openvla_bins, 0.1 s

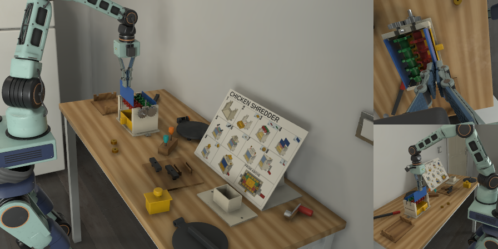R -259 -181 1768, -7 90 43, -86 16 -48, 3. Base. Camera 827, 7 -90 -43

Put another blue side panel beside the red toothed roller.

128 128 128 127 128 127 0 128 128 128
